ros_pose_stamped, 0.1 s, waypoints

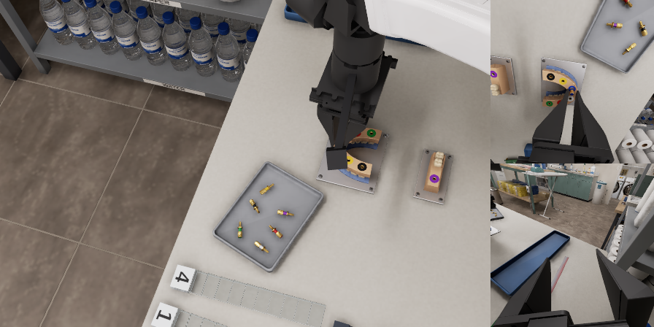R 282 -325 123, 93 28 -25, 35 -88 32, 75. L 386 54 50, 1 1 -100, 97 -23 0, 12. Camera 390 449 747, 15 -44 -88, -99 -14 -9
right_pose: {position: {x: 0.2818, y: -0.3248, z: 0.1231}, orientation: {x: 0.752, y: 0.244, z: 0.612, w: 0.011}}
right_gripper: {position: 0.0750}
left_pose: {position: {x: 0.3858, y: 0.0542, z: 0.0496}, orientation: {x: -0.785, y: -0.619, z: -0.005, w: 0.002}}
left_gripper: {position: 0.0124}

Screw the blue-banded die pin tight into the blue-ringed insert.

right_pose: {position: {x: 0.2817, y: -0.3247, z: 0.1230}, orientation: {x: 0.752, y: 0.244, z: 0.612, w: 0.011}}
left_pose: {position: {x: 0.3859, y: 0.0544, z: 0.0495}, orientation: {x: -0.644, y: -0.765, z: -0.006, w: 0.003}}
left_gripper: {position: 0.0131}
